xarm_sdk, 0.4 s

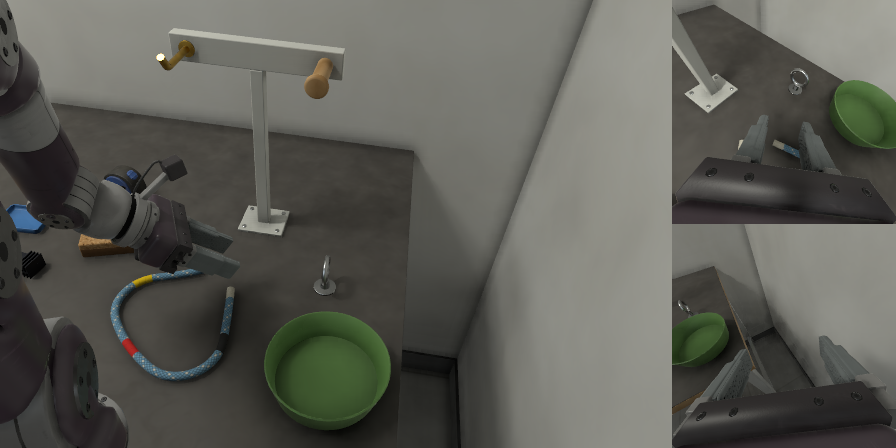R 438 105 937, 49 70 -51, 83 -56 4, 94. L 170 494 908, 74 23 -63, 30 -95 2, 44. Camera 283 -26 1422, 6 76 -65, 100 -3 6
right.set_servo_cartesian([437.8, 104.7, 937.0, 176.0, -59.0, 59.7])
right.set_gripper_position(850)
left.set_servo_cartesian([170.4, 493.6, 908.4, 178.6, -50.6, 18.8])
left.set_gripper_position(398)

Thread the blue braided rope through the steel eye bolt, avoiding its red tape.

right.set_servo_cartesian([437.8, 104.7, 936.9, 176.0, -59.1, 59.7])
left.set_servo_cartesian([78.0, 511.7, 888.8, 179.4, -46.9, 20.0])
left.set_gripper_position(353)
